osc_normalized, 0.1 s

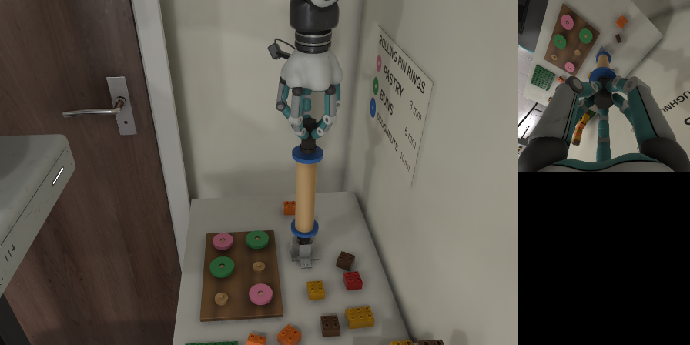R 606 222 1058, 0 1 -100, 95 -30 0, 22, tips 0 -19 146, 19 -6 146, 12 16 147, -11 15 146, -17 -6 146. Base. Camera 506 -480 1444, 1 82 -57, 100 -3 -3

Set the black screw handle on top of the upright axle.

[0.000, 0.000, 0.000, -0.001, 0.000, -0.106, 0.91, 0.000, 0.000, 0.000, 0.000, 0.000, 0.000, 0.000, 0.000, 0.000, 0.000, 0.000, 0.000, 0.000, 0.000, 0.000, 0.000, 0.000, 0.000]
